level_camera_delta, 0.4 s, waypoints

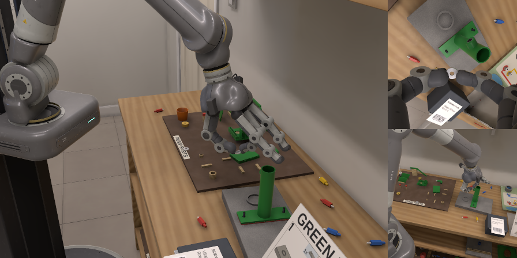R 101 473 808, 27 96 -11, 83 -29 -47, 9, tips 0 -17 158, 30 100 174, 0 15 160, -30 106 172. Camera 675, 0 46 89, 100 0 0

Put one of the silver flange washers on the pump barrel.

R560500460488441511491t500502498i500500499m500495498r500506496
